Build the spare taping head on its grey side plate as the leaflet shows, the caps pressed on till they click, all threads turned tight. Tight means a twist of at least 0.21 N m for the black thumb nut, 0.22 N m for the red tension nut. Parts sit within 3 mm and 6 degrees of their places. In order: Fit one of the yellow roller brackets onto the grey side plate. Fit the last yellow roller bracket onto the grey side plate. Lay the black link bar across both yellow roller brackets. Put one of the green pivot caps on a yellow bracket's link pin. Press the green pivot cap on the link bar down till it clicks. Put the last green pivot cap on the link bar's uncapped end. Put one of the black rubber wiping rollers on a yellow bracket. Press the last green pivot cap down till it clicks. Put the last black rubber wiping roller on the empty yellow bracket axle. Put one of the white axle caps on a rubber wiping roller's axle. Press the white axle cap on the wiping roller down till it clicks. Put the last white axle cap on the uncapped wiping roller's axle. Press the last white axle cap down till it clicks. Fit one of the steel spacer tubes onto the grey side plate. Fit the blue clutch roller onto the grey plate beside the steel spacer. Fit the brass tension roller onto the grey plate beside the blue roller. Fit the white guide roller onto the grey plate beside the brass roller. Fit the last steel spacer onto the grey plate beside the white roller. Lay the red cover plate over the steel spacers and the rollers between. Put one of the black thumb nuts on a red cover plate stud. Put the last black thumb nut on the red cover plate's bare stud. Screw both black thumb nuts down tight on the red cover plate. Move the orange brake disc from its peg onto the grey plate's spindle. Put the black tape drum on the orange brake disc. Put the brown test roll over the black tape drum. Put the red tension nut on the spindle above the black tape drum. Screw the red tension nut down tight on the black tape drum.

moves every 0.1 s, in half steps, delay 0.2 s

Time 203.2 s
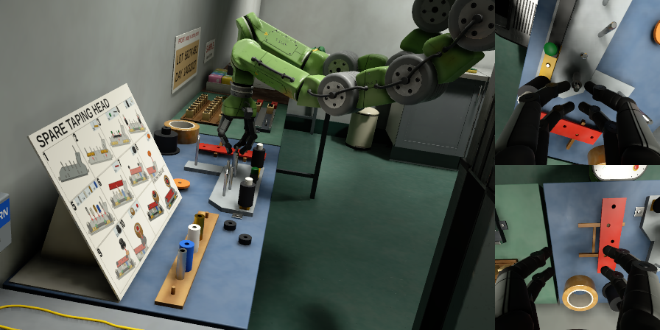C520 R506597638501600500488500401077t518454647i518547647m482546647r482454647e575550606 L504609581499600499404499473024t519519647i518480647m482486647r482512647e563552530

L490466406500514500500
L489478390500516498500i500501500r500502500
L488486386500516498500
L488494384498516498500
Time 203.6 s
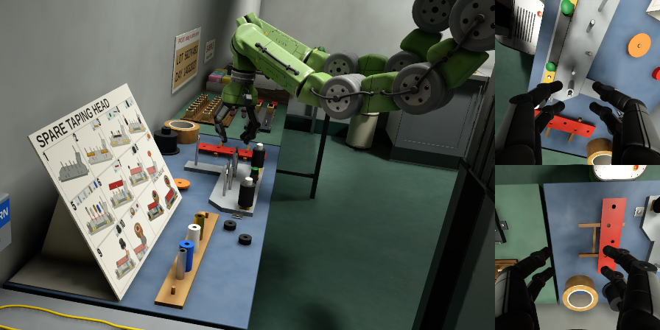C520 R506597638501600500488500401077t518454647i518547647m482546647r482454647e575550606 L503599569499600500402499479044t519530647i518470647m482471647r482528647e564554523

L488498386498516500500
L488500386498518500500
L488502384498518498500
L488504386500516498500
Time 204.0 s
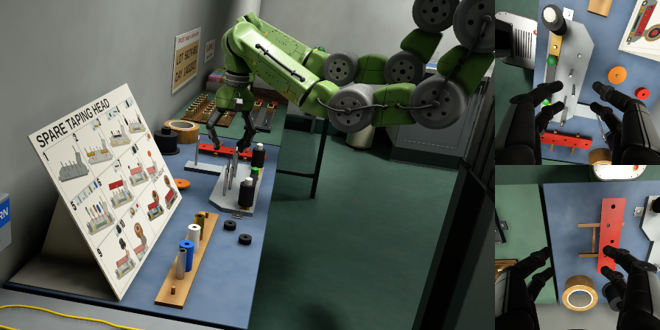C520 R506597638501600500488500401077t518454647i518547647m482546647r482454647e575550606 L500597545499600501400499491044t519530647i518470647m482471647r482529647e566557510

L488506386500516500500
L488508386498516500500
L489508388498516500500
L489508388498516500500
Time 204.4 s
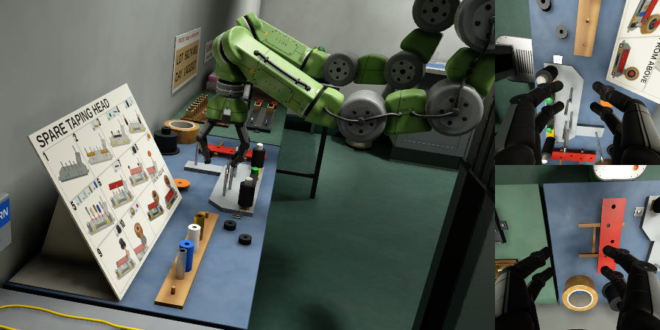C520 R506597638501600500488500401077t518454647i518547647m482546647r482454647e575550606 L497598521499600501400499504044t519530647i518470647m482471647r482529647e568558499

L489510388498516500500
L489512388500516500500
L489512388498516500500
L489514390498516500500
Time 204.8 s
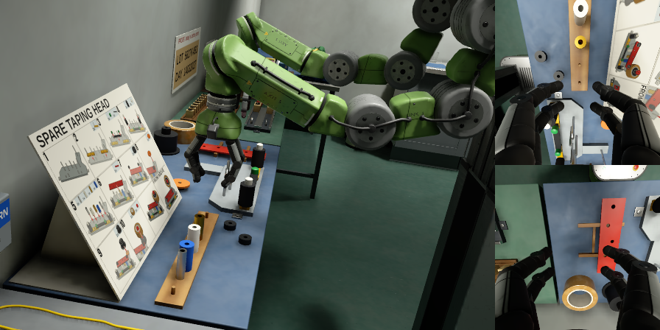C520 R506597638501600500488500401077t518454647i518547647m482546647r482454647e575550606 L493600496500600501401499516044t519530647i518470647m482471647r482529647e568558490

L489516392498516500500
L490518394498516500500
L491520402500514500500
L493520424500510500500
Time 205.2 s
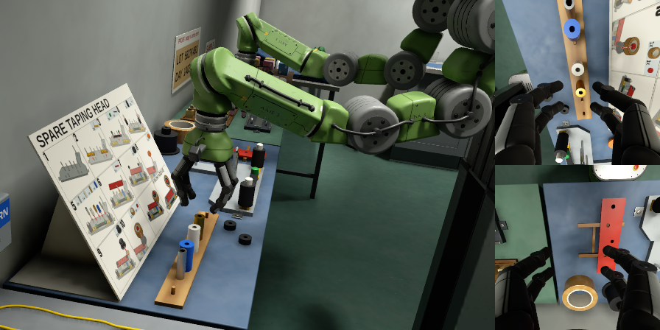C520 R506597637501600500488500401077t518454647i518547647m482546647r482454647e575550606 L490604472500600500404500528044t519530647i518470647m482471647r482529647e566557481

L495518450498508502500
L500510476
Le498480498
L502498502
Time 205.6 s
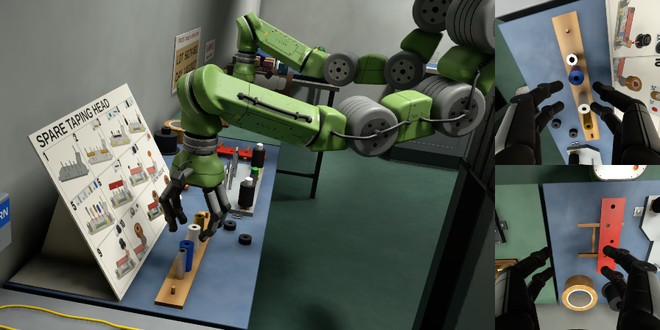C520 R506597637501600500488500401077t518454647i518547647m482546647r482454647e575550606 L488609455501600501407500537044t519530647i518470647m482471647r482529647e562556474

hold
hold
hold
L504508501t500496500i500503500m500503500r500497500
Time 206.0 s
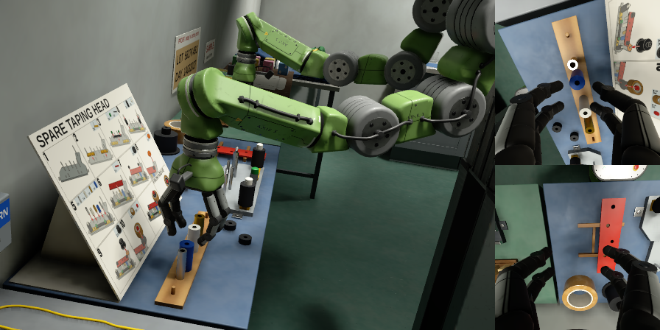C520 R506597637501600500488500401077t518454647i518547647m482546647r482454647e575550606 L488609454500600500407500537044t519530647i518470647m482471647r482529647e563555474

L504518501t500494500i500506500m500505500r500495500
L504522501m500505500r500495500
L504522501500500500500t500494500i500506500m500505500r500495500
L504520499t500494500i500506500m500505500r500495500
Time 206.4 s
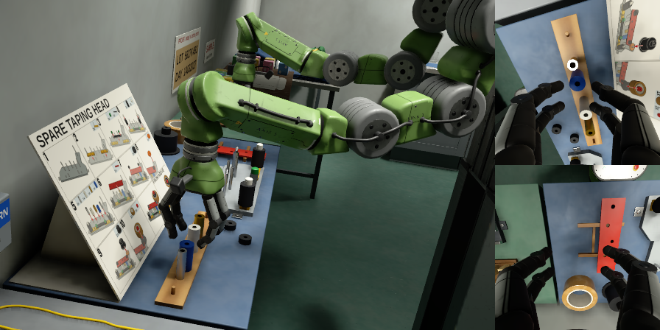C520 R506597637501600500488500401077t518454647i518547647m482546647r482454647e575550606 L488611454500600500407500537038t519527647i518473647m482473647r482527647e563556474

L502512500t500494500i500506500m500505500r500495500
Lt500494500i500506500m500505500r500495500
Lt500494500i500506500m500505500r500495500
Lt500499500i500501500m500505500r500495500
